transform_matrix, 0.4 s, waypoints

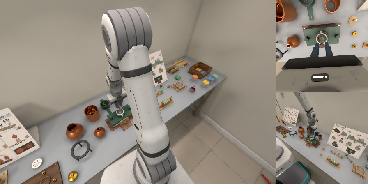R 465 -19 159, 0 0 -100, 10 -100 0, 20. Base. Camera -7 110 790, 59 -35 -73, -50 -86 0
matrix: 0.995 0.098 0.001 0.465 0.098 -0.995 0.001 -0.019 0.001 -0.001 -1.000 0.159; gripper: 0.020
base: 0.000 0.000 0.000

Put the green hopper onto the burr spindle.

matrix: 0.999 0.050 0.001 0.465 0.050 -0.999 0.001 -0.019 0.001 -0.001 -1.000 0.179; gripper: 0.019
base: 0.000 0.000 -0.001
